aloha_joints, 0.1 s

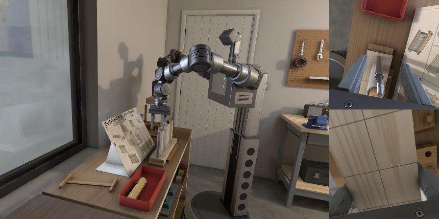R joints 118 38 -122 111 -70 16 -86, 500 -298 290, 0 0 -100, 91 -42 0, 85. L joints 106 22 -122 92 -73 4 42, 581 266 223, 10 20 -97, 91 -42 0, 52. Torso joints 823. Camera 735 1253 545, -18 -96 -21, -98 17 6
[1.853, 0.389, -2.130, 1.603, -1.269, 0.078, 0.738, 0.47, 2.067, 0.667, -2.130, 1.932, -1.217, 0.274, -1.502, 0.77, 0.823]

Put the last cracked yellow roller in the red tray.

[1.892, 0.317, -2.122, 1.691, -1.237, 0.141, 0.887, 0.47, 2.072, 0.669, -2.128, 1.935, -1.219, 0.277, -1.501, 0.68, 0.823]
